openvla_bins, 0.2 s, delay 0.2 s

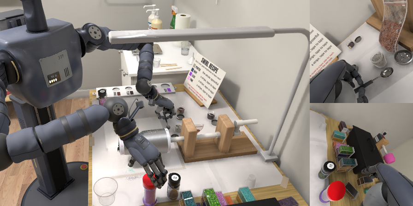R -25 211 797, -6 86 51, 86 30 -40, 96, tips 15 -12 123, 21 106 124, 4 106 125, -13 107 122, -28 104 102. L 56 80 1299, 1 82 57, -98 12 -15, 0, tips 17 -34 106, 19 -54 108, 6 -44 66, -10 -41 59, -22 -41 53. Base. Camera 811, 3 -83 -56

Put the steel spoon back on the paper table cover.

128 128 128 128 128 128 255 128 128 128 128 128 128 128 128 128 128 128 128 128 128 128 128 134 132 128 128 128 0 128 128 128 128 128 128 128 128 128 128 128 128 128 128 128 128 128 128
